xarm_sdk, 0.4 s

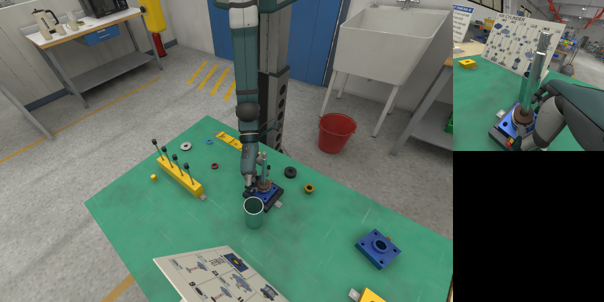R 526 449 65, -7 47 -88, 99 15 0, 35, tips 16 13 110, 15 81 111, 6 44 74. Base. Camera 854 680 645, -45 -52 -72, -67 73 -11
arm.set_servo_cartesian([526.4, 449.0, 64.8, 180.0, -28.6, 98.4])
arm.set_gripper_position(307)
arm.move_thumb(15.6, 12.6, 110.2)
arm.move_index(15.4, 81.0, 110.9)
arm.move_middle(6.1, 43.5, 74.2)
base.move(0.0, 0.0, 0.0)

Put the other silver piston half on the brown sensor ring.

arm.set_servo_cartesian([529.8, 366.9, 83.2, 179.9, -28.8, 92.1])
arm.set_gripper_position(330)
arm.move_thumb(15.7, 11.0, 112.7)
arm.move_index(15.5, 83.2, 114.1)
arm.move_middle(6.1, 43.8, 73.5)
